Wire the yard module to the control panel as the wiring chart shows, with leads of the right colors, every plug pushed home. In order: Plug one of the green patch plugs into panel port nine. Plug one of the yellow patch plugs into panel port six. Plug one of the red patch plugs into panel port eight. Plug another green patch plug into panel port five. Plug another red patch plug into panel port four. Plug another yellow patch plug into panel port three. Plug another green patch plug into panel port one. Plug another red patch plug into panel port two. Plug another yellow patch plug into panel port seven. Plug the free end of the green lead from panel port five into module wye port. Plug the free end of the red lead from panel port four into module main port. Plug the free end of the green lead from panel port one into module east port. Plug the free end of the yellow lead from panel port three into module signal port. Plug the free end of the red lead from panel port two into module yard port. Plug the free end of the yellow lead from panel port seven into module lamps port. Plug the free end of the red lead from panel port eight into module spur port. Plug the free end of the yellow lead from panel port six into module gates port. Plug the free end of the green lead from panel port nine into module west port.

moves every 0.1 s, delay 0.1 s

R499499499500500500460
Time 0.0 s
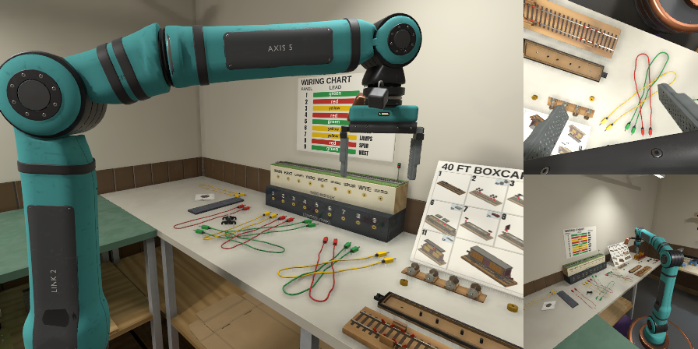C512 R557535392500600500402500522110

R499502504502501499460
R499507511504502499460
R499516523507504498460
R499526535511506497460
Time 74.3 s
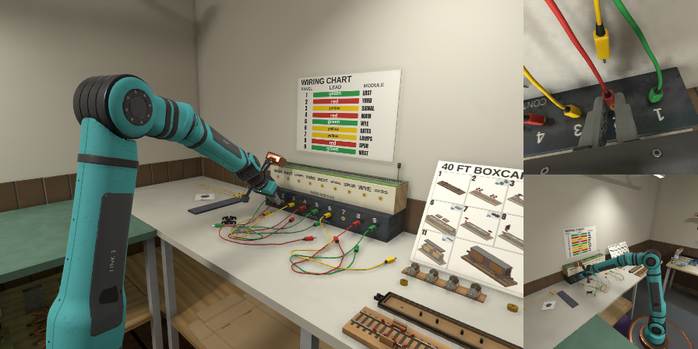C512 R518596547550571550430500571011

hold
hold
R501498501
R503498502
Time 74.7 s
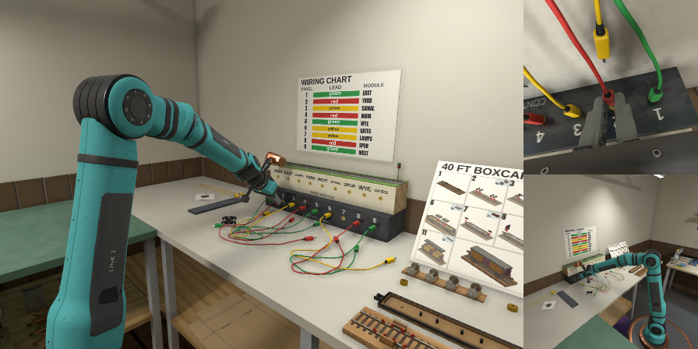C512 R518596547550571550430500571011

R504498503
R504498504
R503498504
R504499504
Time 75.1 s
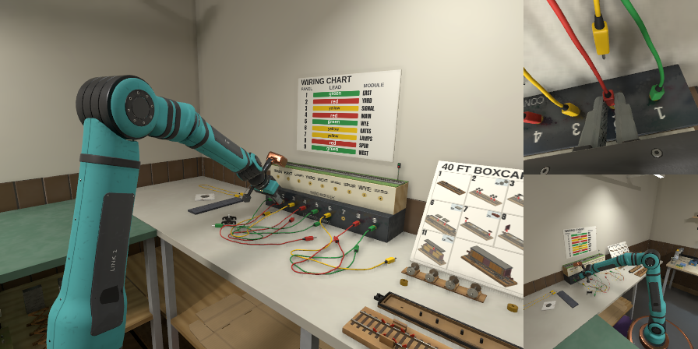C512 R519596548550571550429500571011

R504499504
R505499504
R505499505
R506499505
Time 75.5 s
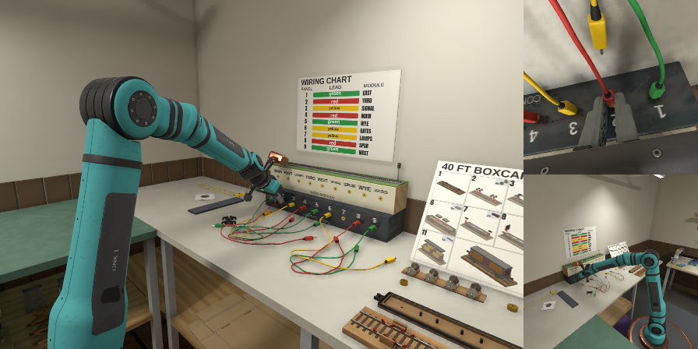C512 R520596549550571550430500571011

R506499506
R506499505
R504499504
R503499502
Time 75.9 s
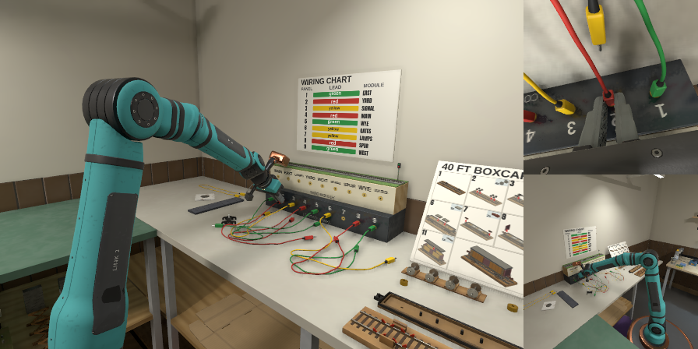C512 R521596550550572549430500571011

R501499501
hold
hold
hold
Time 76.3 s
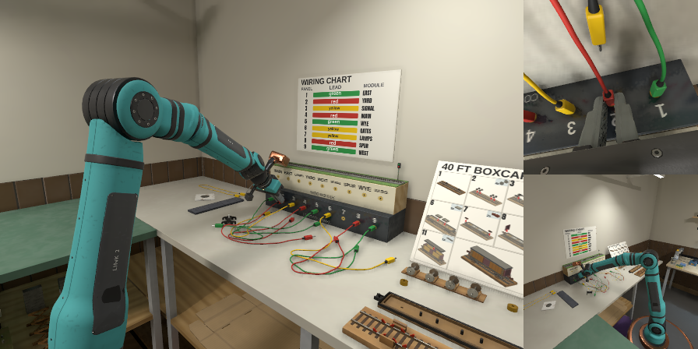C512 R521596550550571549430500571011

R500498499500500500500
hold
hold
hold
